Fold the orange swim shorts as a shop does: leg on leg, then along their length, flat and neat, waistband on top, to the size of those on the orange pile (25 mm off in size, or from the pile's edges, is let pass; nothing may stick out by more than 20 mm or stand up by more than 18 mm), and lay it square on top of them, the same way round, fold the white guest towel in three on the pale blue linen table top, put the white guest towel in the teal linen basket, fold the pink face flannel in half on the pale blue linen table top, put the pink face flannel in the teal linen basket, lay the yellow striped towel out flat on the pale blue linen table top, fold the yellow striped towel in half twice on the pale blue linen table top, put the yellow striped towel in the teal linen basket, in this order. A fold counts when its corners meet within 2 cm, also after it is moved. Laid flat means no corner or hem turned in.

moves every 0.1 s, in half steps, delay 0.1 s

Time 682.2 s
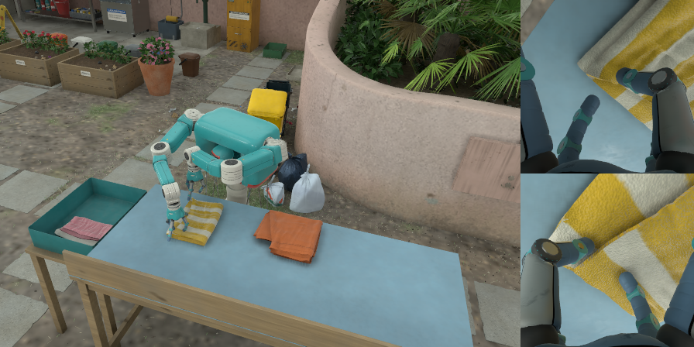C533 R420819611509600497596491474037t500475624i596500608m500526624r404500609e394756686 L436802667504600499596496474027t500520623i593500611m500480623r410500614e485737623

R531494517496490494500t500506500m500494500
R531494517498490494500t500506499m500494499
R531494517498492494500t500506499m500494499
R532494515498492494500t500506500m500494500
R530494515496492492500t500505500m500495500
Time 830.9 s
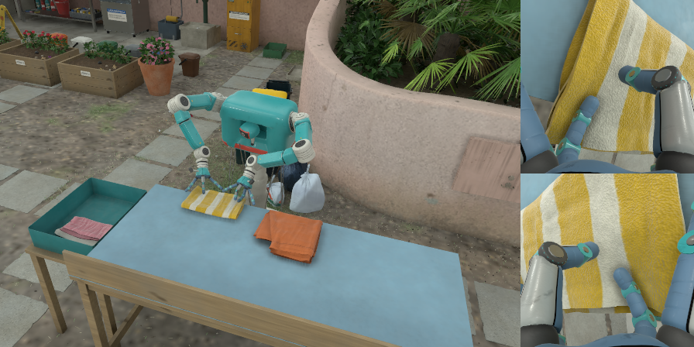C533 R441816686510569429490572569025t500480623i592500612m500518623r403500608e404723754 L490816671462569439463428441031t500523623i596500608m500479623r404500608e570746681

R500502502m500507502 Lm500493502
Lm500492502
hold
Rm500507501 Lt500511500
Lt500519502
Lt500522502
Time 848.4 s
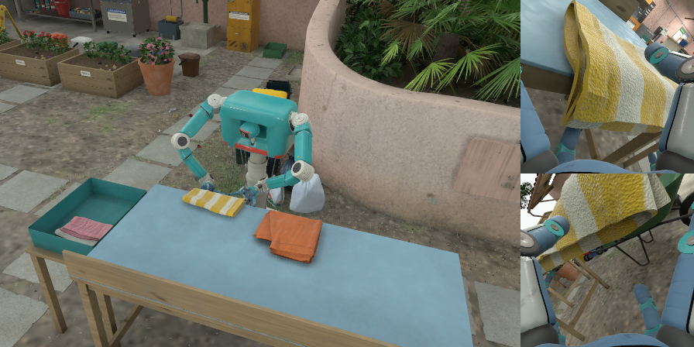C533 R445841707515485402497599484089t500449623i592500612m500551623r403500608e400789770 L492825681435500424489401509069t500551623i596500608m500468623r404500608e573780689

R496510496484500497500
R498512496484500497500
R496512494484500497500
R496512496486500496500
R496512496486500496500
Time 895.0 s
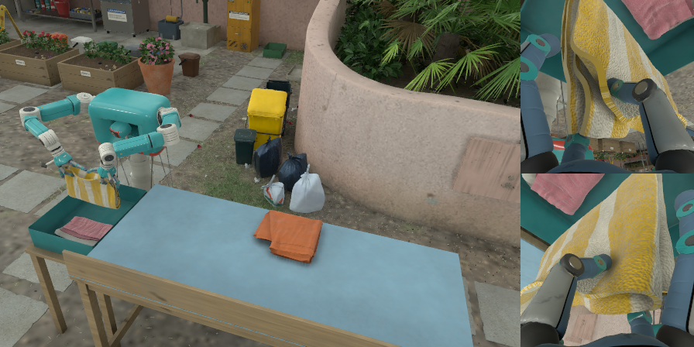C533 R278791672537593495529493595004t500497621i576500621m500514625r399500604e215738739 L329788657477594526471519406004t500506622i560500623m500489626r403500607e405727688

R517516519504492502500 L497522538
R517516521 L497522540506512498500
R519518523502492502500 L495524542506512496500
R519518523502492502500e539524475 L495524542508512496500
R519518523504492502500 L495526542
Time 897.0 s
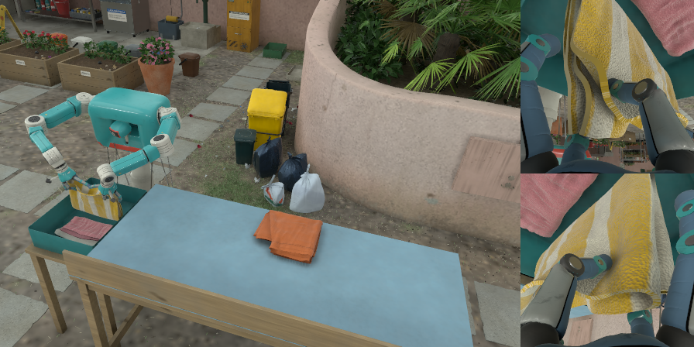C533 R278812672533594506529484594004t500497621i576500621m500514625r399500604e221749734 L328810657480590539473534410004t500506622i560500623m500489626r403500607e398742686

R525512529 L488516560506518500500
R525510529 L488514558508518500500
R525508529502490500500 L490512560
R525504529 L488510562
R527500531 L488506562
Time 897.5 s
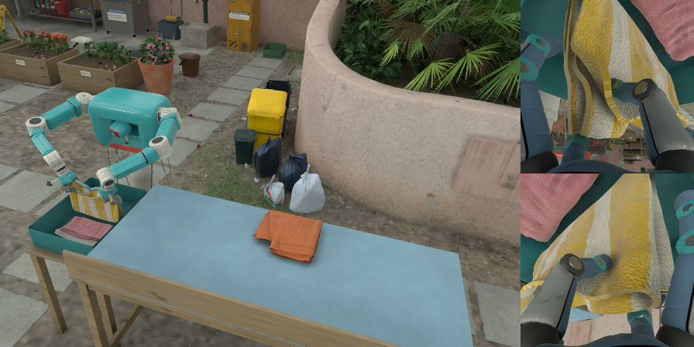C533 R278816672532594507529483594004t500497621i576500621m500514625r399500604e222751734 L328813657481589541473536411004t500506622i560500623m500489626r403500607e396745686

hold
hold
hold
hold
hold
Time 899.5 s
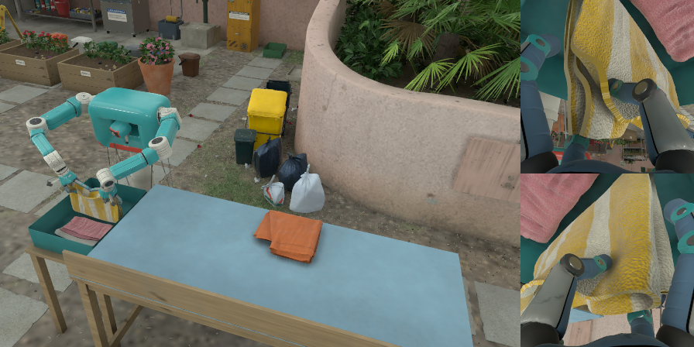C533 R279816672532594508529483594004t500497621i567500623m500514625r399500604e223751734 L328814657482589542473536411004t500506622i560500623m500489626r403500607e395745686

hold
hold
R525494529 L488498562
R525492529 L488496562
R525490529e539510479 L490494562502518502500e444518502
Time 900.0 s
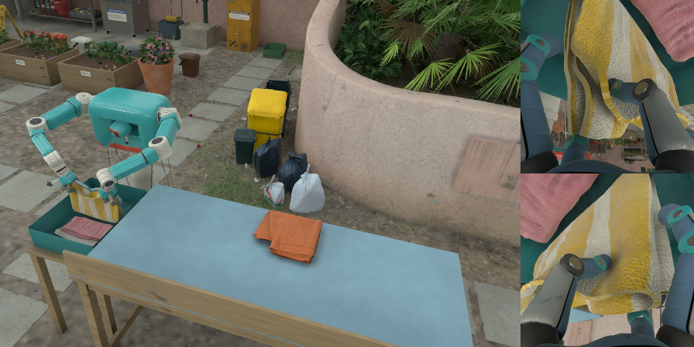C533 R279816672532594508529483594004t500497621i563500623m500514625r399500604e223751734 L328814657482589542473536411004t500506622i560500623m500489626r403500607e395745686

R525490531 L490494562
R523488529498488500500 L490492560502518500500
R523488529 L490494560502518500500
R523488529 L492494560502518500500
R523488529 L494492556502516500500
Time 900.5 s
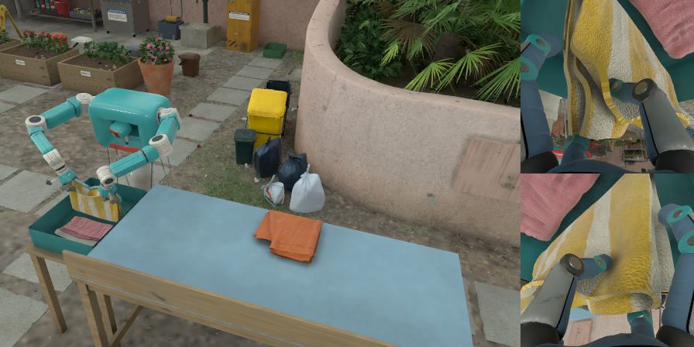C533 R278814672532595507529484594004t500497621i563500623m500514625r399500604e222748734 L328811657481590540472534410004t500506622i560500623m500489626r403500607e396742686

R521486529 L492492556502516500500
R521486529498490500500 L492492556502516500500
R523486529 L492492554500516500500
R523488527498488500500 L494492552500516500500
R521488527 L494494550500516500500
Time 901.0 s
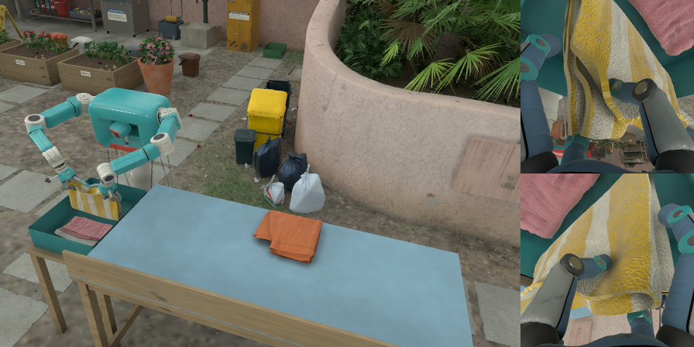C533 R278811672532595506529485594004t500497621i563500623m500514625r399500604e221747734 L328808656480591537472531409004t500506622i560500623m500489626r403500607e398740686

R519488525498490500500 L492494550500514500500
R519490523496490502500 L490494548498514500500
R519490521496490502500 L489496544498516502500
R519490517496490500500 L489496540498516502500
R518492513496490500500 L489496536498514500500
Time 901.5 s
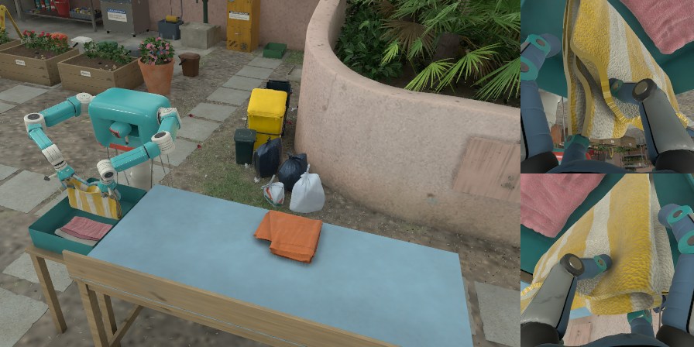C533 R277808671530595503529488595004t500497621i563500623m500514625r399500604e221745735 L328805655479592533471527408004t500506622i560500623m500489626r403500607e399738686

R518492511496488502500 L487496534496514500500
R520492511496488502500 L485498536496516500500
R520494511496488500500 L485500536498516500500
R522496513496488500500 L485500538498516500500
R524496515496488502500 L483502541498518502500
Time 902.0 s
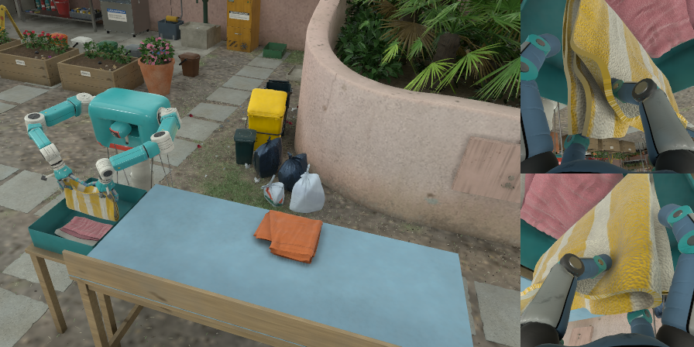C533 R276806666530596499529492595004t500497621i563500623m500514625r399500604e222744734 L327804650478593528472521407004t500506622i560500623m500489626r403500607e398737686

R527496517496488502500 L483504543498518502500
R527498517496486500500 L483508545498518500500
R527500519 L481508547
R529502521498486500500 L482508549500518500500
R531502523 L482508551500518500500
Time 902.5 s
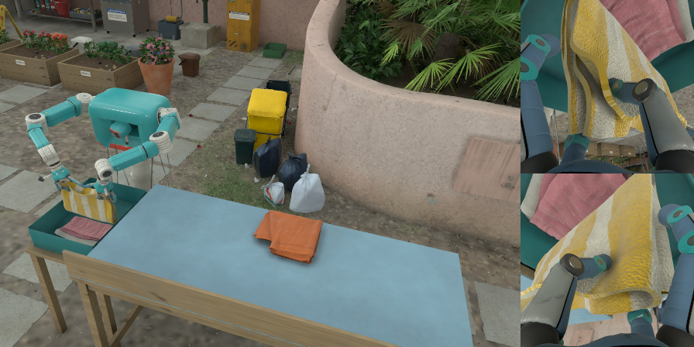C533 R274806662529596496529495596004t500497621i563500623m500514625r399500604e223744733 L326803646476594524471517406004t500506622i560500623m500489626r403500607e396737686

R533500523498484500500 L480510553500520500500
R535500525498484500500 L478510555500520500500
R537502527498484500500 L478510557500520500500
R539502527498482500500 L478510557500522500500
R539504527498482500500 L476512559500522500500
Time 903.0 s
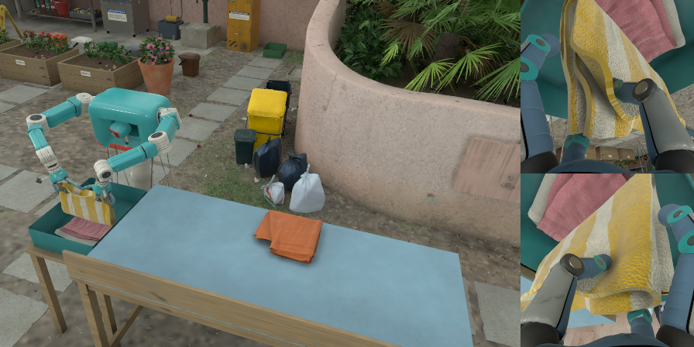C533 R273806658528596494529497596004t500497621i563500623m500514625r399500604e225745732 L325804642475595520471513405004t500506622i560500623m500489626r403500607e395738686

R541504529498482500500 L474514561e422534502
R545504531498482500500 L476514561502522498500
R545504533498482500500 L474512565500522500500
R545504535498480500500 L476516569
R547504535498480500500 L476516569
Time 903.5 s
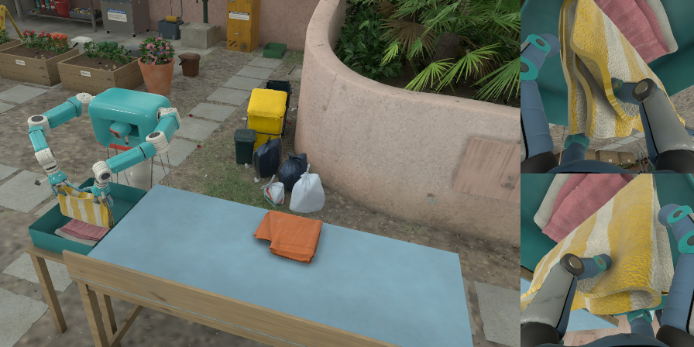C533 R272808655528596492529499596004t500497621i563500623m500514625r399500604e227746731 L323805639474595517471509405004t500506622i560500623m500489626r403500607e393738686

R549504536 L474516571504524498500
R549502538 L474516575502524498500
R551500538498480500500 L474514575
R551500540 L474512575504524500500
hold
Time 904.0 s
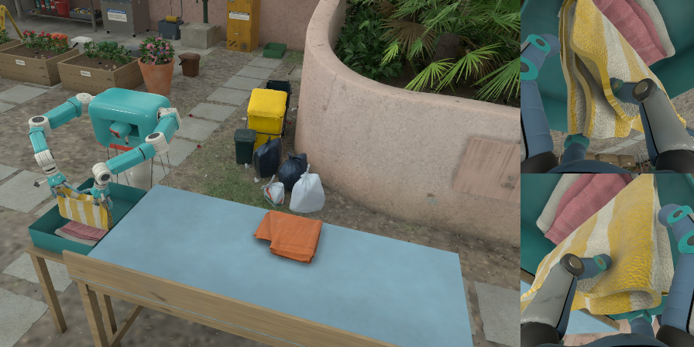C533 R271809653527596491529501596004t500497621i563500623m500514625r399500604e228747731 L323807637474595516471508405004t500506623i560500623m500489626r403500607e391739686

hold
hold
hold
hold
hold
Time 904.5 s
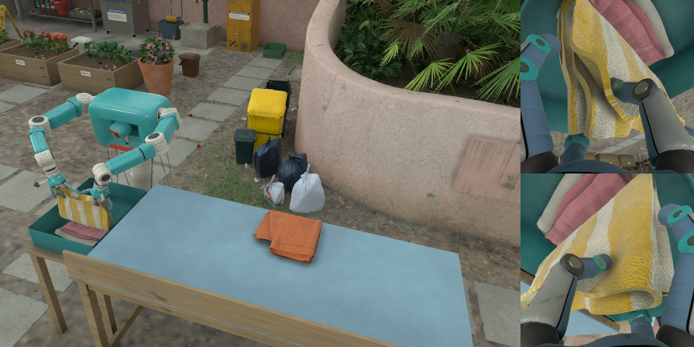C533 R271810653527596491529501596004t500497621i563500623m500514625r399500604e228747731 L323807637473595516471507405004t500506623i560500623m500489626r403500607e391740686

R553498544
hold
hold
hold
hold
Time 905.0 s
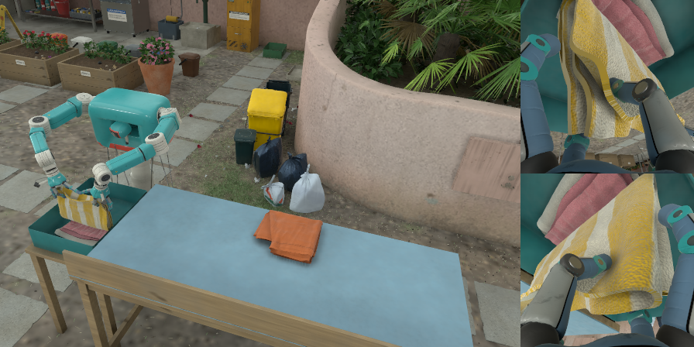C533 R271810653527596491529501596004t500497621i563500623m500514625r399500604e228747731 L323807637473595516471507405004t500506623i560500623m500489626r403500607e391740686

hold
hold
hold
hold
hold
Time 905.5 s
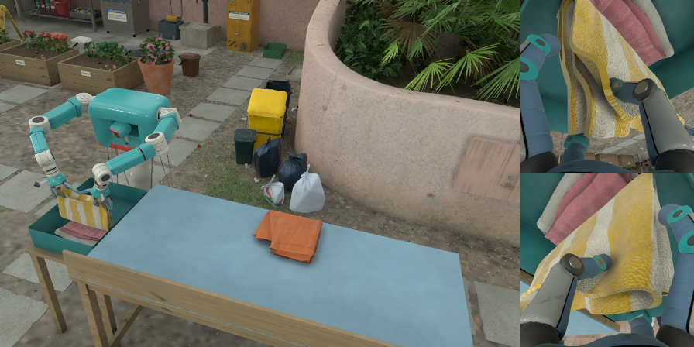C533 R271810653527596491529501596004t500497621i563500623m500514625r399500604e228747731 L323807637473595515471507405004t500506623i560500623m500489626r403500607e391740686

hold
hold
hold
hold
L475512581
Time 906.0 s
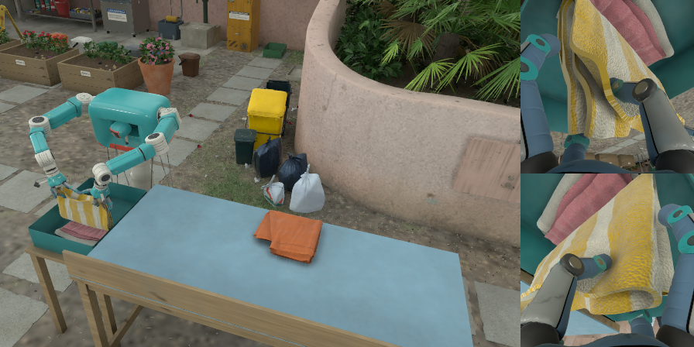C533 R271810653527596491529501596004t500497621i563500623m500514625r399500604e228747731 L323807637473595516471507405004t500506623i560500623m500489626r403500607e391740686

R551500544
R553502544 L475514581506524498500
R553502544502480498500 L475516581
R551504544 L475516581
R551504544 L475516581506524498500
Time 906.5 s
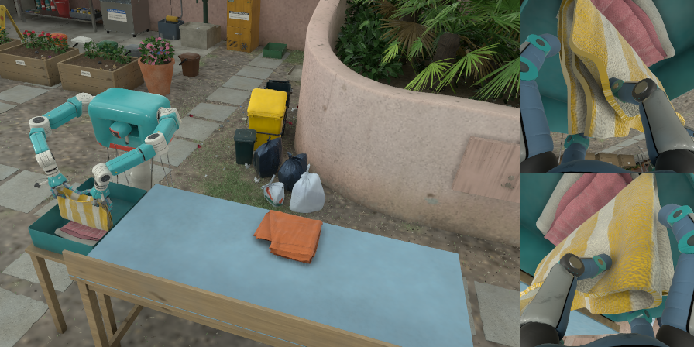C533 R272811653527596491529501596004t500497621i563500623m500514625r399500604e228748731 L323808637474595516471508405004t500506623i560500623m500489626r403500607e391740686

R553504544 L475518583
R555504546502478498500 L477518583
R555504546 L477516583508524498500
R555504546 L477516583
R556504548502478498500 L475516585508526498500
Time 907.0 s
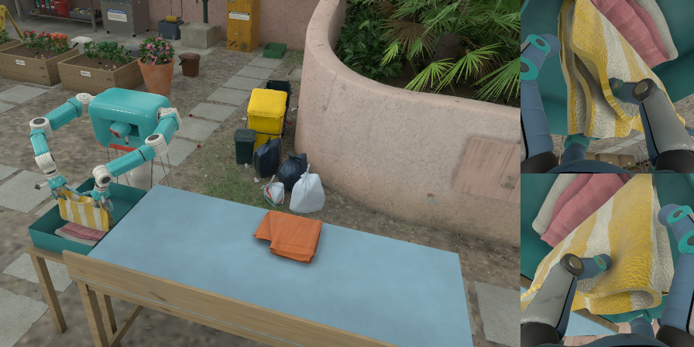C533 R272813653527596492529499596004t500497621i563500623m500514625r399500604e229749730 L323810638474595517471509405004t500506623i560500623m500489626r403500607e391742686

R558502550 L475516587510526498500
R558502550504480498500e561520478 L475516591512526498500
R556502552504480498500 L473514595514526498500
R558500554504478498500 L475514597514526498500
R558502558504478496500 L475514599512528498500
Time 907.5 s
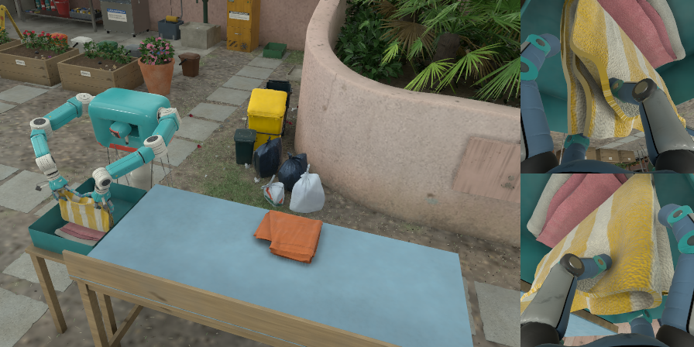C533 R272815654528596494530497595004t500497621i563500623m500514625r399500604e229749730 L324812639475595521471514405004t500506622i560500623m500489626r403500607e389744686

R556504558506480496500 L475514599512528498500
R554504556 L475514601514528498500
R554502556504480498500 L477514601512526498500
R554502556 L479512599510526498500
R552504554 L479512595
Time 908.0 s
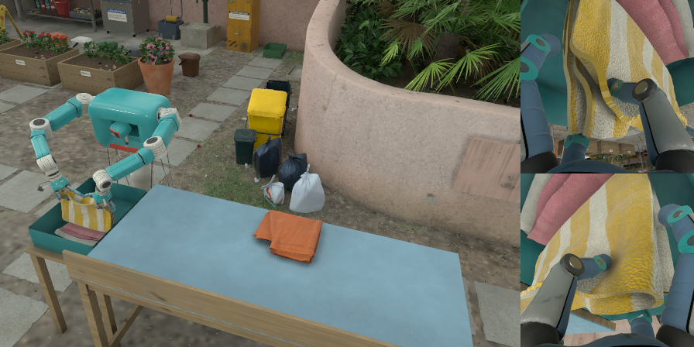C533 R273817658529596498529493595004t500497621i563500623m500514625r399500604e228751731 L324815642477593527471520406004t500506622i560500623m500489626r403500607e389745686

R550504554502482498500 L479512593508524500500
R548504553 L481512591
R546502553 L483510589506522500500
R544504551500484498500 L485510587
R544504551 L485512587504522500500
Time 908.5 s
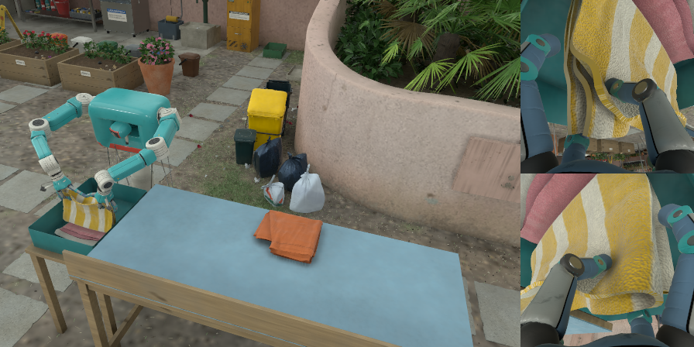C533 R274819661529596499529493595004t500497621i563500623m500514625r399500604e226752732 L325816646477593528472522407004t500506622i560500623m500489626r403500607e392746686

R542504549 L485512585
R539502547500486500500 L487510580504520500500
R535504545498488500500 L488508572500516502500
R535504545496488500500 L490508568496514502500e462520501
R533504543494490500500 L492508566494514502500
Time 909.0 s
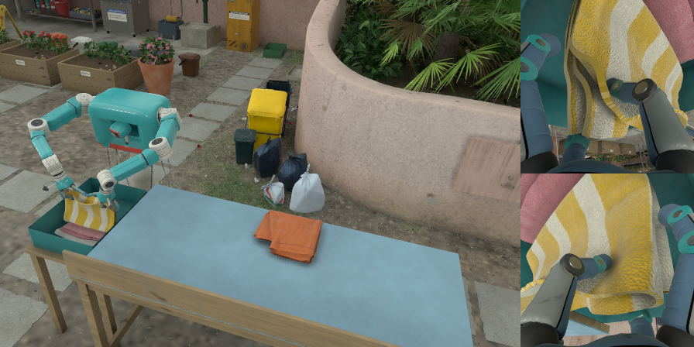C533 R275821664529596497529494595004t500497621i563500623m500514625r399500604e224752733 L326819649477594527471520406004t500506622i560500623m500489626r403500607e396746686

R529502539492490500500 L492506562494514504500
R527504537492492502500 L496510560494512504500
R525504535494492502500 L498510554494510502500
R521504533494492502500 L498510550492508502500
R519506531494494502500 L497508546492508502500
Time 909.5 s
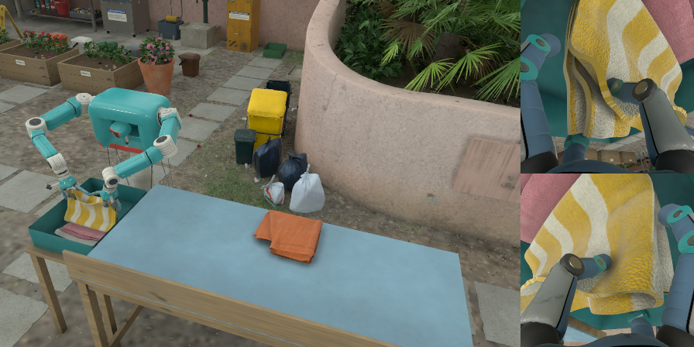C533 R277823668527596491529501596004t500497621i563500623m500514625r399500604e221752735 L327820653474595519471511405004t500506622i560500623m500489626r403500607e402743686

R521506531492496502500 L499508544492506502500
R519504529492496502500 L501506540492506502500
R515504528494496502500 L501506538492506502500
R513504526494496502500 L501506534492504502500
R513504522494496502500 L501506532492504502500
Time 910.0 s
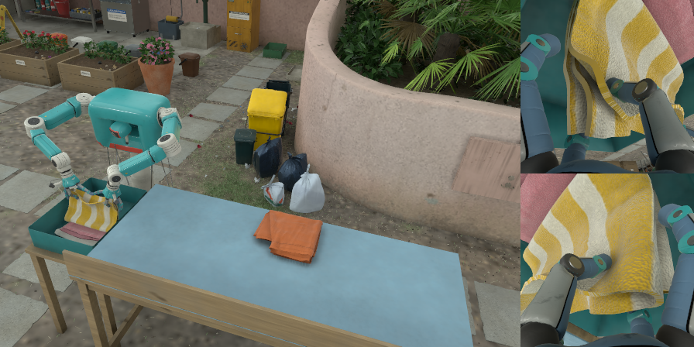C533 R278825671525596485529507595004t500496621i563500623m500514625r399500604e218752737 L328822656472595510470501404004t500506623i560500623m500489625r403500607e406741687

R511504520 L501504528494504502500
R509504518496498502500e524518487 L501504524496502500500
R507502516 L501504522496502500500
hold
R506500512 L501500516
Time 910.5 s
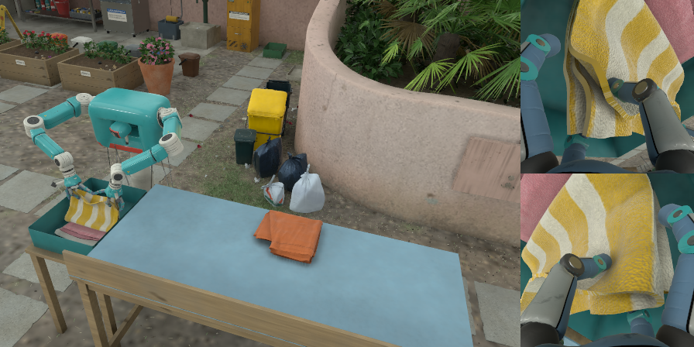C533 R278826673524595481529512595004t500496621i563500623m500514625r399500604e217751737 L329823659470595504471495404004t500507623i560500623m500489625r403500607e409740687

hold
hold
hold
hold
L499502516
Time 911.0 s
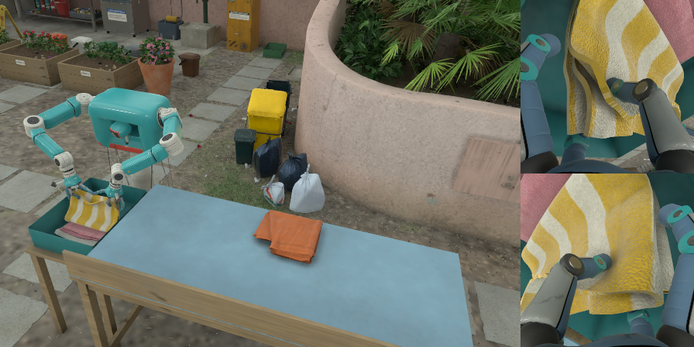C533 R278826673524595481529512595004t500496621i563500623m500514625r399500604e217751737 L329823659470595504471495405004t500507623i560500623m500489625r403500607e409740687

R506502512 L501504516
hold
hold
R506498510
L499500516
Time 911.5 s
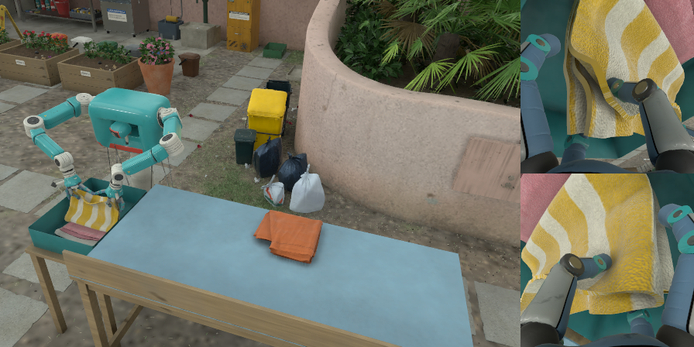C533 R278826673524595481529512595004t500496621i563500623m500514625r399500604e217751737 L329824659470595504471495405004t500507623i560500623m500489625r403500607e409741687

R506500510498498502500
R506502512496498502500 L501502518496502500500
R506502514494498502500 L501504518494502500500
R505504516494500502500 L503504518492502500500
R504506514492500504500 L503506516490500502500
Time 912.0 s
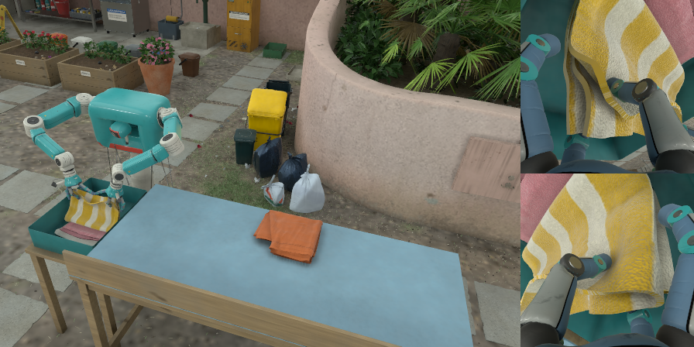C533 R278826673523595479529514595004t500496621i563500623m500514625r399500604e216751737 L329824659469595502471493405004t500507623i560500623m500489625r403500607e410740687

R502508514488500504500 L505508516488500502500
R505508516488500504500 L507508516486500502500
R503510516488500506500 L505506516486500502500
R505510516488500506500 L505510516486500502500
R505510516488500504500 L507510516486500502500
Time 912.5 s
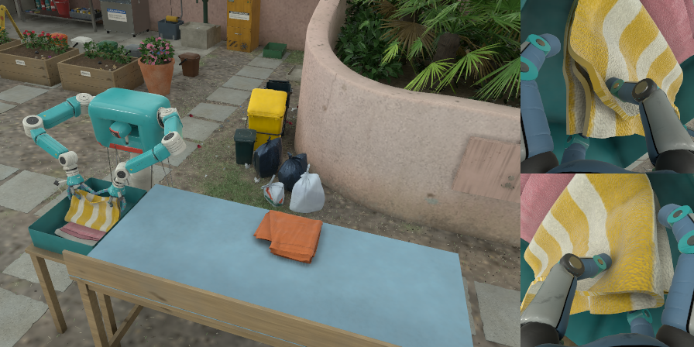C533 R279828675520593469528524593004t500496622i563500623m500514625r399500604e215751739 L330826661466594492471482406004t500507623i560500623m500489625r403500607e412739688

R505510516488500504500 L507512518488500502500
R505510516488500504500 L507512520488500502500
R505510516488500506500 L507512520488500502500e480526495
R503510516488500506500 L507512520488500502500e480522495
R505510516488500504500 L507514520486500502500e476524493
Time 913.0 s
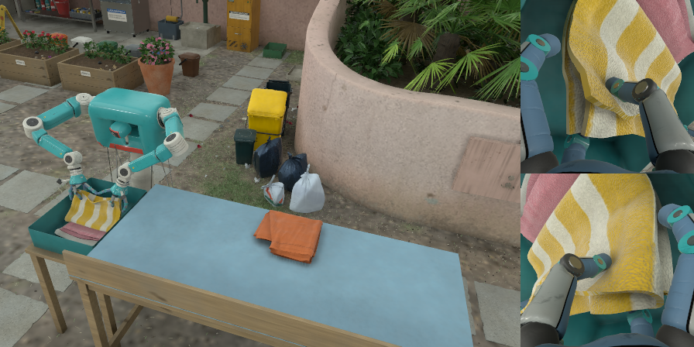C533 R280830677517589458528536589004t500496622i563500623m500514625r399500604e214754740 L330828663463591481472470409004t500507623i560500623m500489625r403500607e414740689

R505512516490498504500e514520492 L507516522486500500500e480528495
R503512516490498504500 L507514520488502500500
R504506512488500504500 L507512518490502502500
R505512516490500504500 L507516520490500502500
R504510512488500504500 L505512516488500502500
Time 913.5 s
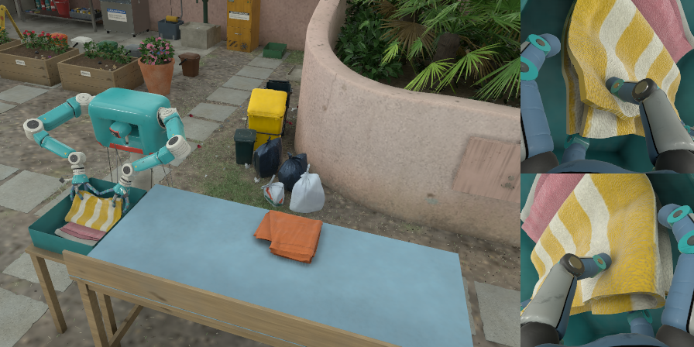C533 R280832679514585449526547584004t500496622i563500623m500513625r399500604e213758741 L331830666460587471473458413004t500507623i560500623m500489625r403500607e417745689

R504512514490500506500 L505512516488500502500
R505512516490500504500 L505514516490500502500
R504510514490500504500 L505514516490502502500
R502512514490500504500 L505512516488502502500
R504510512490498504500 L505512516488500502500
